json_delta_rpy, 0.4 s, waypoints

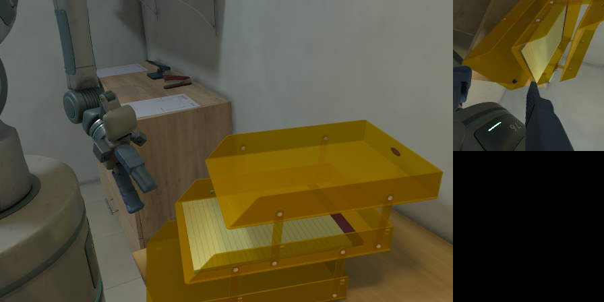R 298 76 160, 25 -83 -51, 15 -48 86, 90. Camera 143 -607 546, 40 82 -42, 89 -46 -4

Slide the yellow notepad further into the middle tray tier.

{"arm": {"position": {"x": 3.2, "y": 16.0, "z": 7.4}, "rotation": {"roll": 0.9, "pitch": 0.1, "yaw": -1.5}}}
